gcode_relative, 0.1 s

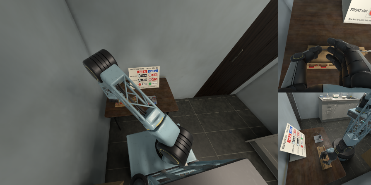R 703 271 105, 60 -12 -79, -14 -99 4, 16, tips 0 -20 175, 30 16 178, 0 19 179, -30 17 178. Camera 14 188 1022, 61 -13 -79, -21 -98 0

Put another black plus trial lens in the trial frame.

G91 G1 X-3.8 Y-12.2 Z16.4 A0.0 B0.0 C0.0 S0.8
